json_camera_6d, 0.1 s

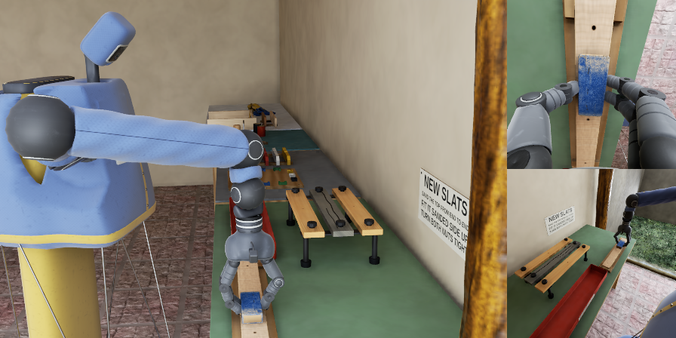R -5 307 1310, 3 97 22, -100 4 -5, 40, tips 0 -31 176, 15 31 177, -15 31 177. Base. Camera 650, -3 -97 -23
{"arm": {"position": [-0.005, 0.307, 1.310], "rotation": [0.054, 0.223, -0.973, -0.998, 0.037, -0.047], "gripper": 0.040, "thumb": [0.000, -0.031, 0.176], "index": [0.015, 0.031, 0.177], "middle": [-0.015, 0.031, 0.177]}, "base": [0.000, 0.000, 0.000]}

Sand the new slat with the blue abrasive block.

{"arm": {"position": [-0.010, 0.301, 1.373], "rotation": [0.052, 0.234, -0.971, -0.998, 0.040, -0.044], "gripper": 0.025, "thumb": [0.000, 0.009, 0.157], "index": [0.015, -0.001, 0.166], "middle": [-0.015, 0.000, 0.165]}, "base": [0.000, 0.000, 0.000]}
